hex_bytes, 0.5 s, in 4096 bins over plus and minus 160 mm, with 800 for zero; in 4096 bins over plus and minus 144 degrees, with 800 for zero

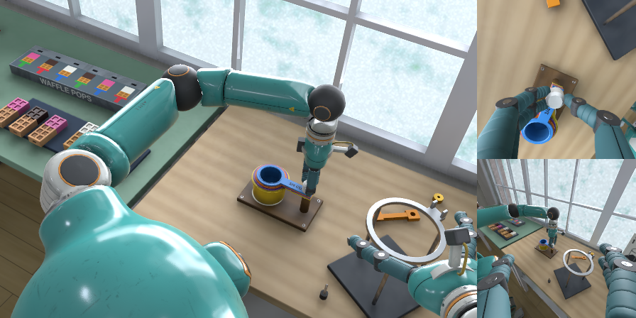R 263 579 437, -10 37 92, 98 -11 15, 126, tips 0 -75 146, 12 74 147, -12 74 147. L 204 885 800, 1 100 0, -16 0 -99, 19, tips 0 19 145, 12 -17 146, -12 -18 146. Base. Camera 988, 4 71 70, 100 -5 0

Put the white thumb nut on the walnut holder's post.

8008008008008008000008008008008008008008008008007E47F88027FF803AB6F6E800800800800800800800800800800800800
